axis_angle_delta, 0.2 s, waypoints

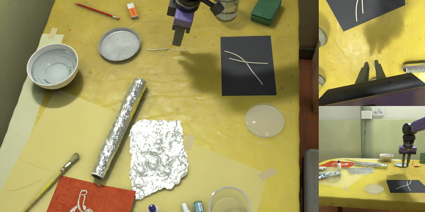R 382 716 806, 1 23 -97, -100 3 0, 20. Camera -418 543 1789, 49 17 -85, 15 -98 -10

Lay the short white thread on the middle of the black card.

position: 0.5 3.5 -0.5; rotation: 0.77 -0.15 -0.62 0.8
